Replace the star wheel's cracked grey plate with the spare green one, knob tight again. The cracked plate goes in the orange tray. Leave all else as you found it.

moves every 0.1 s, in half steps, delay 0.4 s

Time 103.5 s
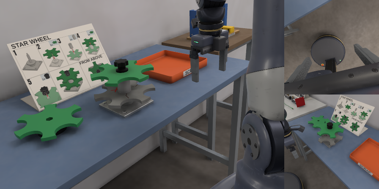C525 R546576449500600500581500559110e555481374

hold
B501496500
B504486500
R502500502 B509472500
B513460500
B515451500
B517445500
B518444500
B517444500
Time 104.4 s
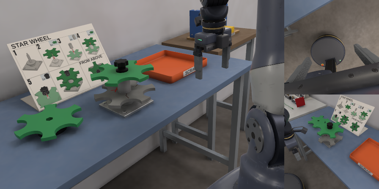C525 R551576456500600501581500559110e559481379

B515450500
B513458500
B509471500
B505484500
hold
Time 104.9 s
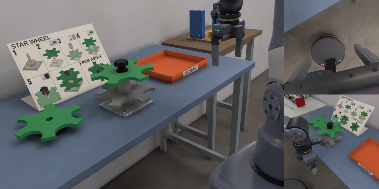C525 R570576481500600500581500559110e577481403

hold
hold
hold
hold
R478498501500502500462
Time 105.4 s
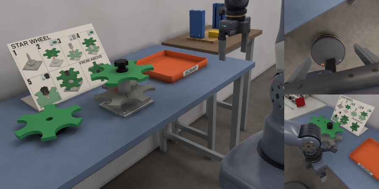C525 R576576490500600500581500559110e586481414

R450494503500504500500
R424492506500508500500
R408492505500510500500
R400492505500510500500
R398492507500508500500
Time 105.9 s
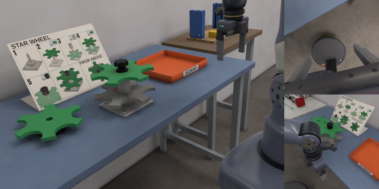C525 R573576490500600500582500558103e585481415

R398492507500510502500
R398492507500510502500
R400492507500510502500
R400494507500510502500
R397494509500510502500
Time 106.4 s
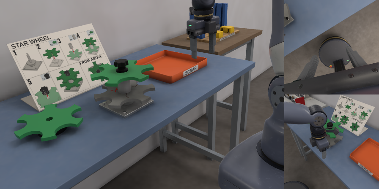C525 R547574492501600500586499551072e578482420

R398494507500508500500
R398494507500508500500
R398494507500510502500
R400496507500510502500
R400496507500510502500
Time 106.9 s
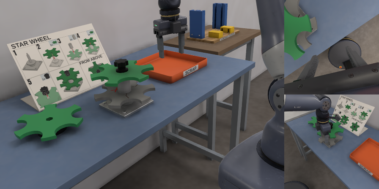C525 R519572494500600500591500542072e567487428

R400498507500510502500
R400500507500510500500
R406504505502508500500
R418506506502508502500
R442510503500506502500
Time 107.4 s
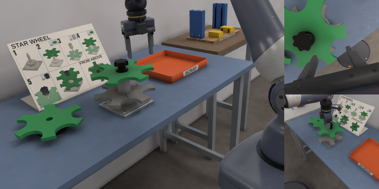C525 R491571497500600500594500534072e550497436

R464512502500504502500
R484506501
hold
hold
hold
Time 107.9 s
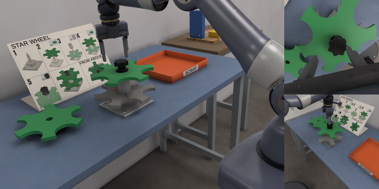C525 R469573498501600500596499527072e534513443

hold
hold
R504498498
R506496498
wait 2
R502500500
R504500500
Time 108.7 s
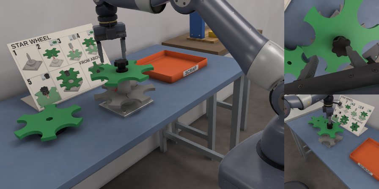C525 R468574498500600500596500526072e532514443

R512500505500506500500
R520502509500514500500
R527506513500520500500
R529510513500520500500
R524522509500514500500
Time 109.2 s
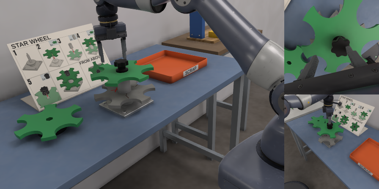C525 R468574498500600500597500526072e533514443

R514536505500508500500
R506538500
R504530500
R502516498
hold
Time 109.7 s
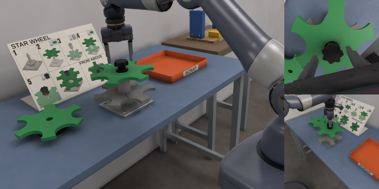C525 R474578501500600500599500511072e536512444

hold
R502498500500500500460
R502498500500500500460
R502498500500500500460
R504498500500500500460
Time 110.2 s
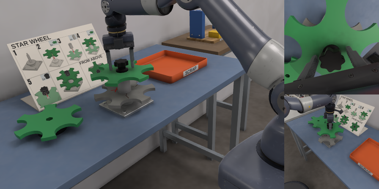C525 R474584502500600500599500511072e536512445

R502498500500500500460
R502498500500500500490
R502498498500500500490
R502498498500500500490
hold
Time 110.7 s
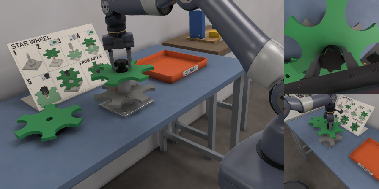C525 R474584502501600500599499511051e535513445

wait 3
R502498500500456502500
R502498500500410502500
R502498500500394502500
R504498500500394502500
R504498500500392502500
R504498500498392502500
R504498500498392502500
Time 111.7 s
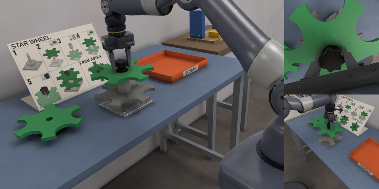C525 R474584502501600500586499551051e535513445

R506498500498394500500
R506498502498392500500
R506498502498392500500
R506498502498392500500
R506498504498392500500
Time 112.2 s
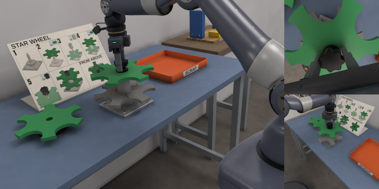C525 R474584501500600501503499600051e536512444

R506498504498394500500
R504498504498392500500
R504498504498392500500
R504498506500392500500
R504498506500394500500
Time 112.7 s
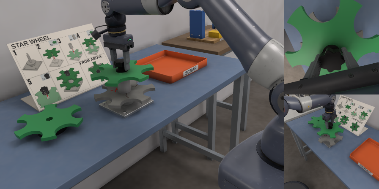C525 R474583501499600501417499556051e536512444

R502498506500400500500
R502498506500436500500
hold
hold
R500498506500500500500
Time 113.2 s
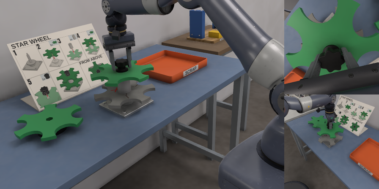C525 R474583501499600500408499460051e536512444

hold
R502500500
hold
hold
hold
R502498500500500500500
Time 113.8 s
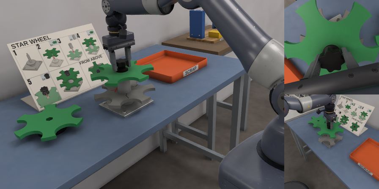C525 R475583501500600500418499443051e536512444

hold
hold
hold
R502498500500500500512
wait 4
R502498500500530500500
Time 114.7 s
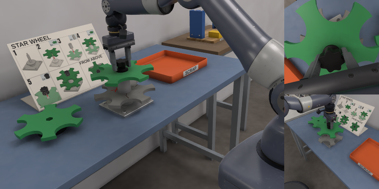C525 R475583501500600499418499443051e536512444

R502498502500576500500
R504498502500604500500
R504498500500610500500
R504498498500612500500
R502498498500612498500
